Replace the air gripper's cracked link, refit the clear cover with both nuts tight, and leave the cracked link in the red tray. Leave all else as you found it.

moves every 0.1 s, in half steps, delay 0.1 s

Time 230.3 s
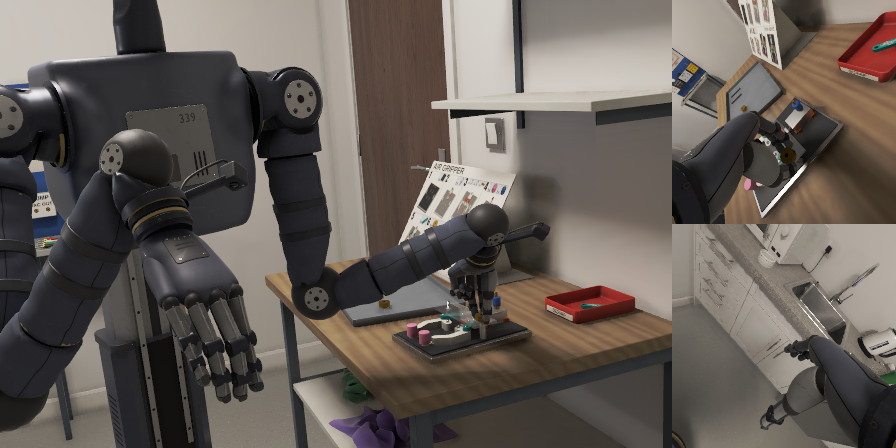C512 R465566409500600500561500420096t515488623i521606624m504606625r487607622l472604602e398578433 L558615562500600500505500400019t515473624i524439626m506439625r490460565l478461559e482590539

L500500500500604500500t501486497i499509497r500500497l501499498
L500500500500608500500t501484496i499510497m500506498r500500497l501500498
L500500500500608500500t500482495m499507497r500500497l500500498e436458630
L498500501499608498500i498511496r500500497l500500498
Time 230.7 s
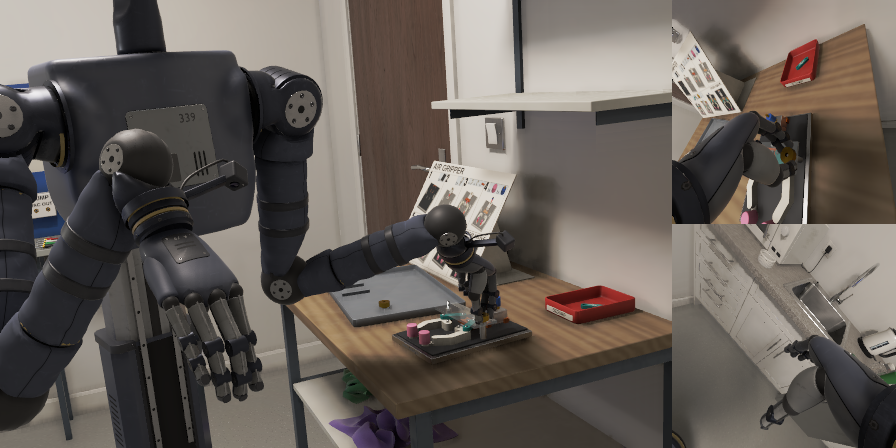C512 R465566410500600500561500420096t515488623i521606624m504606625r487607622l472604602e398578433 L558615561500600501435500424017t516472624i524440626m506439625r490460561l479460556e466588561

L498500501497608499500l500500498
L498500501498608501500t500484495i497511496r500499498l500499498
L498500501498608501500e519394642
L498500501497606499500
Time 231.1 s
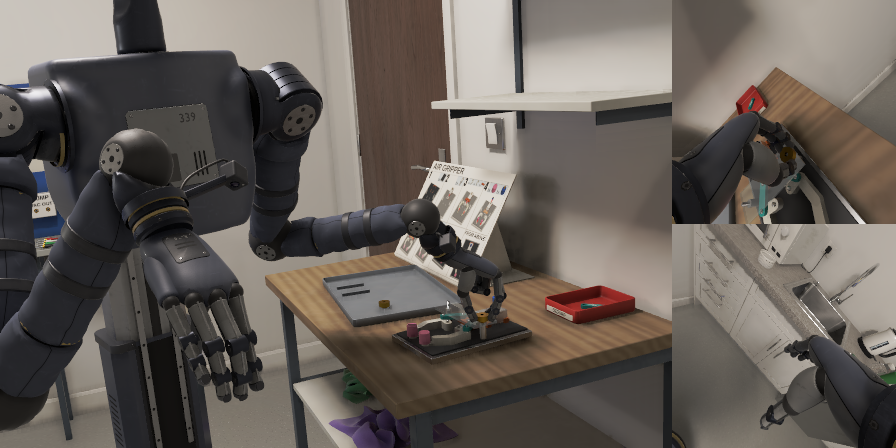C512 R465566410500600500561500420096t515488623i521606624m504606625r487607622l472604602e398578433 L558615561500600501400500494016t516471624i525440626m505439625r490460558l479460553e460572592

L499500503499598498500r500499499l500499499
L499500503500590500500e590370591
L499500503498584501500e592392558
L501500504500580500500r499499499e567452520
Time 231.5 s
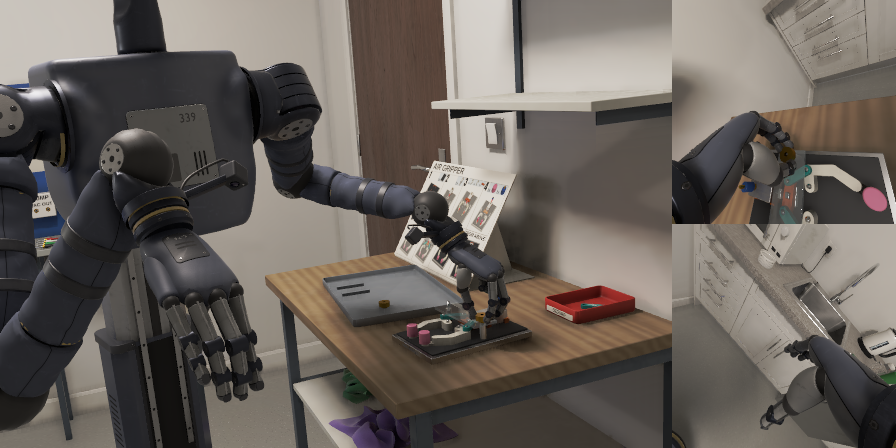C512 R465566410500600500561500420096t515488623i521606624m504606625r487607622l472604602e398578433 L558615561500600501428499569016t516470624i524440626m505439625r490459557l478459552e480540619

L501500504500578500500e538520489
L501500504500584500500e531564467
L502500503500596500500e549570458
L501500502500606500500
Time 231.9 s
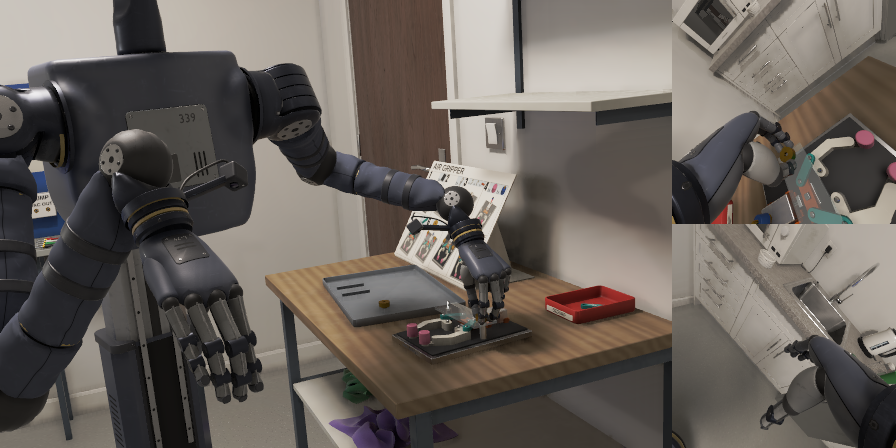C512 R465566409500600500560500420096t515488623i521606624m504606625r487607622l472604602e398578433 L558615561500600501473499596016t516470624i524440626m505439625r490458556l478458551e486545616

L501500502501608502500
L501500502501608502500
L501500502501608502500
L501500502500600500500
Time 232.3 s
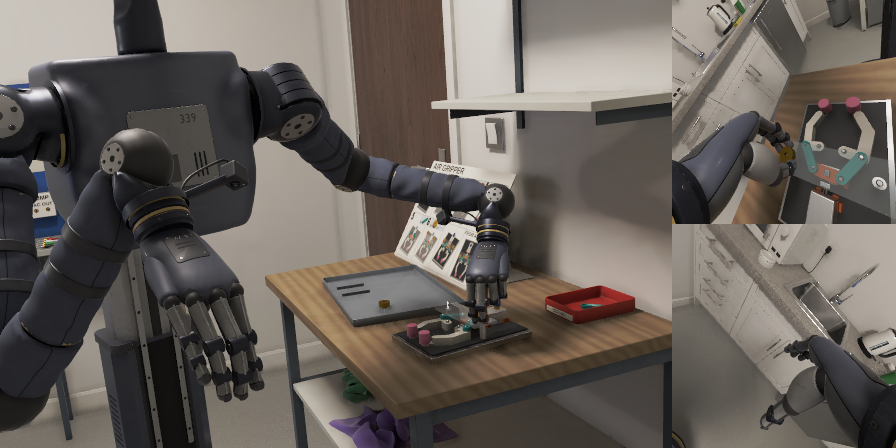C512 R466566410500600500561500420096t515488623i521606624m504606625r487607622l472604602e398578433 L558615561500600500558500581016t516471624i524440626m505439625r490458556l478458551e510545609

L501500502500586500500e577464475
L501500502500570500500
L501500502500552500500
L501500502500536500500
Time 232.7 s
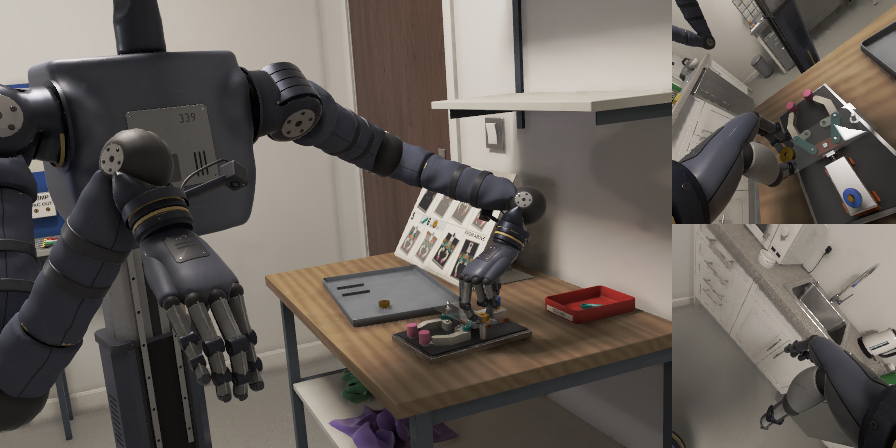C512 R465566409500600500561500420096t515488623i521606624m504606625r487607622l472604602e398578433 L558615562500600500594500534016t516471624i524440626m505439625r490458556l478458551e522539605

L500500500502524499500
L500500500502514499500
hold
hold
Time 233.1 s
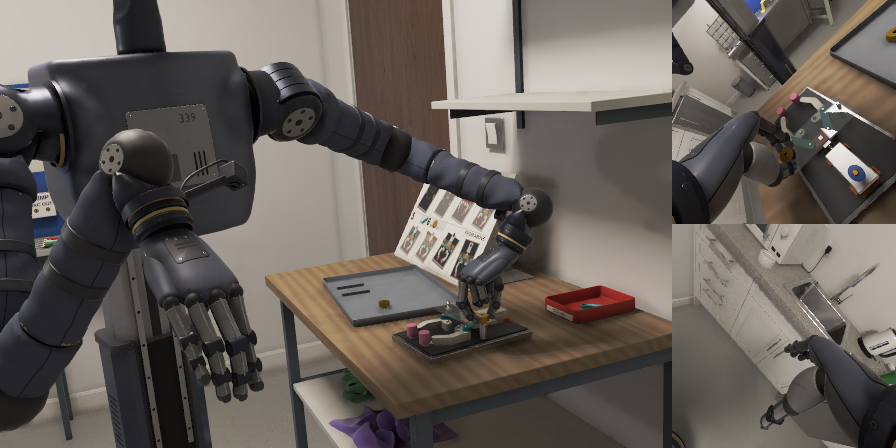C512 R465566410500600500561500420096t515488623i521606624m504606625r487607622l472604602e398578433 L558615562500600500598499518016t516471624i524440626m505439625r490458556l478458551e525538603

L501500502500510500500
L501500502500524500500
L500500500500532500500e524482489
L500500500500536500500t500484495i497512495m501507497r500499499l500500499
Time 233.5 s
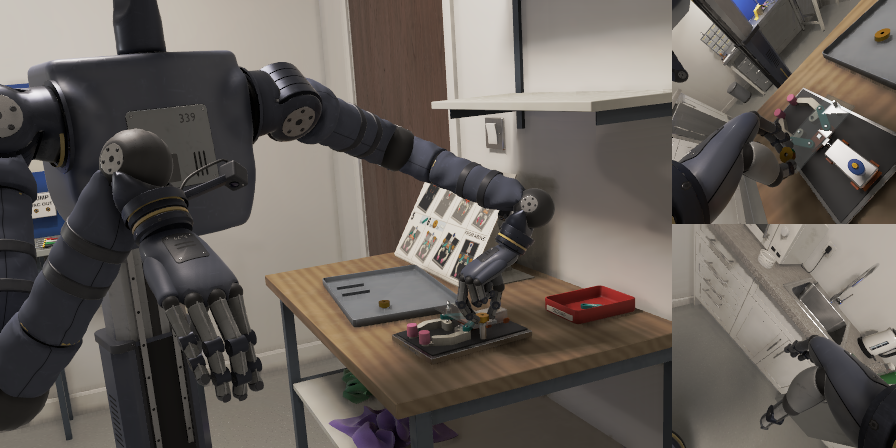C512 R465566410500600500561500420096t515488623i521606624m504606625r487607622l472604602e398578433 L558615562500600500599500510016t516471624i524440626m505439625r490458556l478458551e526537603

L500500500500536500500
L500500500500532500500
L500500500500524500500
L500500500500516500500
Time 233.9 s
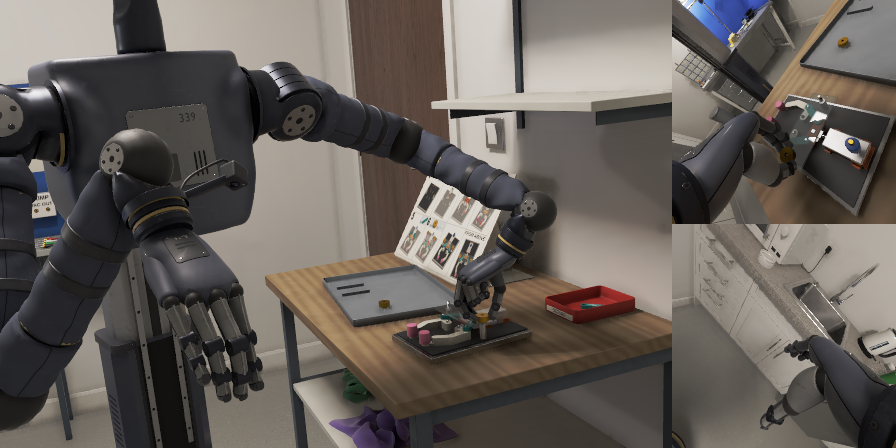C512 R465566410500600500561500420096t515488623i521606624m504606625r487607622l472604602e398578433 L558615562500600500598500482016t516471624i524440625m506439625r490457556l478458551e531533600

L502500499500508500500
hold
hold
hold
